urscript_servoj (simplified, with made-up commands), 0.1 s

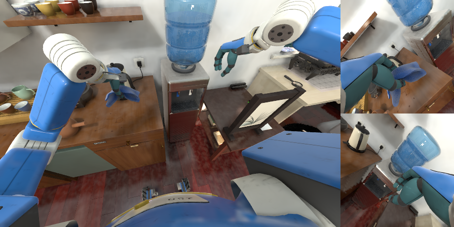R joints 36 98 -14 127 82 -68 43, 502 -298 1187, 10 1 -100, 99 10 10, 25, tips 15 27 124, 21 66 125, 4 67 125. L joints 50 36 -22 128 40 -115 51, 513 112 1130, 5 -1 -100, -99 10 -5, 10, tips 16 -31 125, 21 -56 125, 4 -57 126. Torso joints 655. Base. Head -12 52. Camera 128 -11 1439, 61 -13 -78, -20 -98 0
right: servoj([0.6310, 1.7160, -0.2473, 2.2116, 1.4391, -1.1799, 0.7539])
right: rq_move(189)
right: set_thumb([0.015, 0.027, 0.124])
right: set_index([0.021, 0.066, 0.125])
right: set_middle([0.004, 0.067, 0.125])
left: servoj([0.8748, 0.6213, -0.3814, 2.2340, 0.7050, -2.0153, 0.8849])
left: rq_move(227)
left: set_thumb([0.016, -0.031, 0.125])
left: set_index([0.021, -0.056, 0.125])
left: set_middle([0.004, -0.057, 0.126])
set_torso([0.655])
set_base([0.000, 0.000, 0.0000])
set_head([-0.2020, 0.8989])

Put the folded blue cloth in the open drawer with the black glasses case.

right: servoj([0.6209, 1.7248, -0.2415, 2.2111, 1.4447, -1.1700, 0.7515])
left: servoj([0.8780, 0.6193, -0.3843, 2.2345, 0.7035, -2.0183, 0.8870])
left: rq_move(233)
left: set_thumb([0.016, -0.032, 0.125])
left: set_index([0.021, -0.055, 0.124])
left: set_middle([0.004, -0.056, 0.125])
set_base([-0.002, -0.029, -0.0256])
set_head([-0.1999, 0.8994])
